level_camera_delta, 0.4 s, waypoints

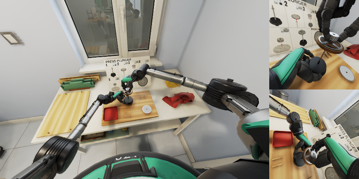R -48 478 436, 1 100 0, -85 1 53, 17, tips 16 31 124, 24 63 125, 6 63 125, -10 41 58, -22 41 53. L -62 610 440, 76 65 -8, -10 0 -99, 40, tips 16 -9 124, 17 -83 125, 6 -45 63, -10 -43 56, -22 -42 51. Base. Head -9 47. Camera 1435, 0 74 67, 100 0 0

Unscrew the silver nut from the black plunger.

R501501502499414500485t500509498i499493498m500495498r500501498l500501498 L501506498500499500484t498467494i502532494m500500500r500500500l501501501 B500500500 E504498
